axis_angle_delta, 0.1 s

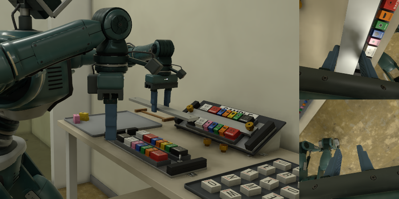R 331 -400 229, 1 0 -100, 8 -100 0, 34. L 441 163 154, -1 2 -100, -82 -58 0, 42. Base. Camera 410 -1107 435, -1 98 -19, 100 1 3

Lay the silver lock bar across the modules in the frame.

right position: 0.0 0.0 0.0
left position: 0.1 -2.1 -2.9; rotation: -0.52 -0.48 -0.71 0.7; gripper: 3.2
base: 0.0 0.0 0.0
